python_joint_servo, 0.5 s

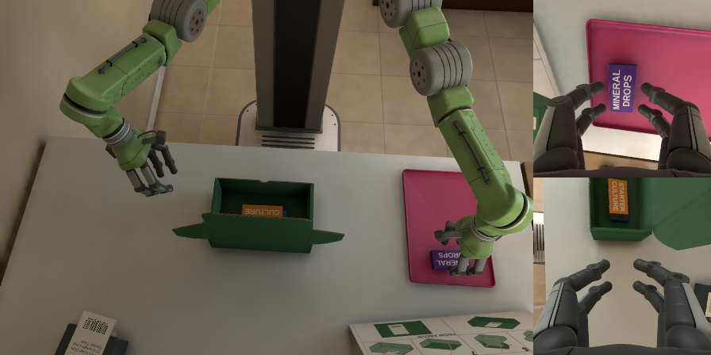R joints 23 -2 85 24 76 -132 30, 562 -279 1030, 19 40 -89, 98 0 21, 32, tips 19 -24 147, 18 24 147, -18 24 147, -18 -24 147. L joints 20 44 25 21 33 -103 16, 655 404 908, 7 0 -100, -99 -8 -7, 50, tips 18 34 146, 18 -33 146, -18 -32 146, -18 33 146. Torso joints 764. Base. Camera 966 -10 1932, -43 -4 -90, -7 100 -1
right.servo_j([0.404, -0.031, 1.488, 0.419, 1.323, -2.300, 0.528])
right.gripper.move(0.032)
right.move_thumb(0.019, -0.024, 0.147)
right.move_index(0.018, 0.024, 0.147)
right.move_middle(-0.018, 0.024, 0.147)
right.move_ring(-0.018, -0.024, 0.147)
left.servo_j([0.356, 0.759, 0.436, 0.365, 0.583, -1.794, 0.279])
left.gripper.move(0.050)
left.move_thumb(0.018, 0.034, 0.146)
left.move_index(0.018, -0.033, 0.146)
left.move_middle(-0.018, -0.032, 0.146)
left.move_ring(-0.018, 0.033, 0.146)
torso.move(0.764)
base.move(0.000, 0.000, 0.000)

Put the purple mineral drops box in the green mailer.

right.servo_j([0.401, -0.027, 1.484, 0.418, 1.320, -2.298, 0.528])
right.move_thumb(0.019, -0.025, 0.147)
left.servo_j([0.356, 0.798, 0.322, 0.359, 0.526, -1.670, 0.225])
left.gripper.move(0.056)
left.move_thumb(0.018, 0.036, 0.147)
left.move_index(0.018, -0.036, 0.146)
left.move_middle(-0.018, -0.035, 0.146)
left.move_ring(-0.018, 0.036, 0.147)
